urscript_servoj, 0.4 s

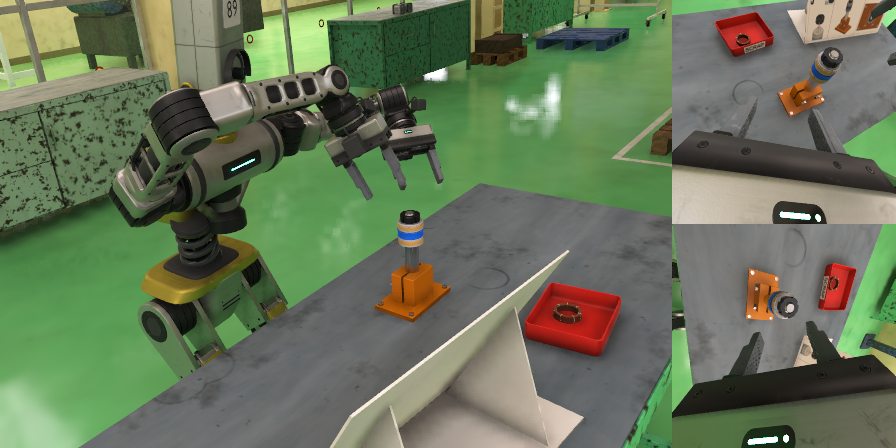R joints 128 16 -99 99 -76 75 153, 438 22 253, 41 13 -90, 85 30 43, 60. L joints 65 75 -45 130 -92 62 13, 427 193 201, 56 -50 -66, -67 -74 0, 72. Torso joints 360. Base. Camera 990 -915 663, -53 74 -40, 83 55 -9
servoj([2.2426, 0.2795, -1.7327, 1.7269, -1.3337, 1.3123, 2.6768]) # right
rq_move(116) # right
servoj([1.1332, 1.3094, -0.7852, 2.2765, -1.6017, 1.0827, 0.2324]) # left
rq_move(88) # left
set_torso([0.360])
set_base([0.000, 0.000, 0.0000])

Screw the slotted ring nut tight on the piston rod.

servoj([2.2982, 0.4917, -1.7111, 2.0955, -1.6026, 1.1369, 2.6276]) # right
servoj([1.1341, 1.3081, -0.7855, 2.2768, -1.6036, 1.0847, 0.2342]) # left
